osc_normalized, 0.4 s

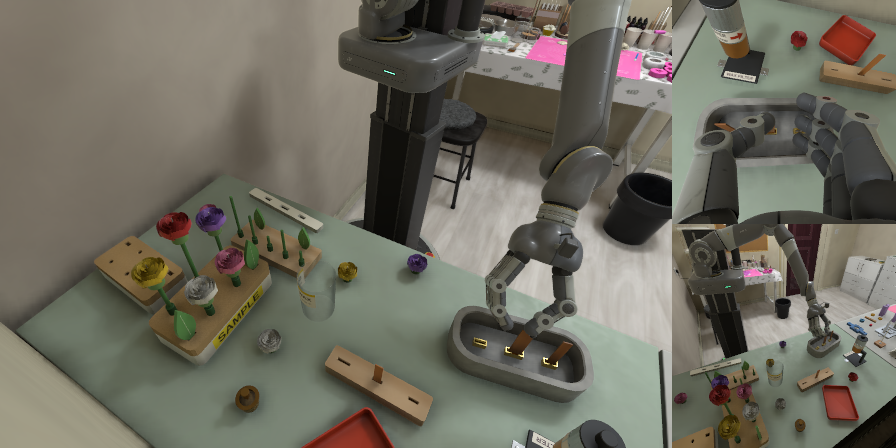R 422 590 118, 68 19 -71, 33 -94 5, 25, tips 0 -24 175, 30 24 178, 0 25 178, -30 24 178. Camera 885 583 683, -52 -48 -70, -68 74 0

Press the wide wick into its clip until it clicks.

[0.128, -0.083, 0.292, 0.009, 0.008, -0.015, 0.58, 0.000, 0.007, 0.001, 0.000, 0.000, 0.000, 0.000, 0.000, 0.000, 0.000, 0.000, 0.000]
